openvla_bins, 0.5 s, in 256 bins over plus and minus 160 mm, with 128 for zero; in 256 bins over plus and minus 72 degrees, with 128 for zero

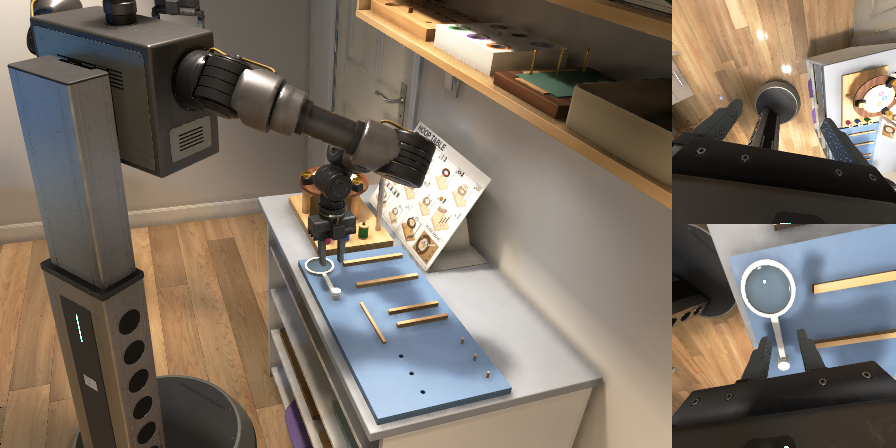R -11 88 1544, -2 89 46, 92 -16 35, 37. L -432 -508 1700, -5 86 50, 99 11 -9, 110. Base. Camera 930, 5 -86 -50

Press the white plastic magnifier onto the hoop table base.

135 153 83 114 110 108 86 128 128 128 128 128 128 255 128 128 128
